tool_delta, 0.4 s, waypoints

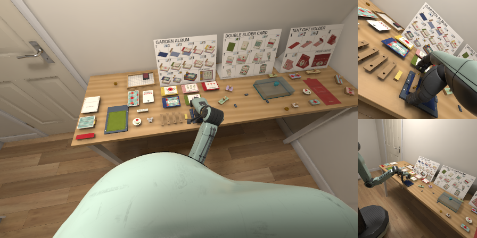R 100 678 477, -3 98 20, -16 -20 97, 88, tips 19 2 149, 31 109 150, 8 109 150, -13 48 79. Base. Head -19 58. Camera 720, 0 84 54, 100 0 0

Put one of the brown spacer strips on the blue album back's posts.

R500500499500500500484t500506500i500492500m500492500r500500500
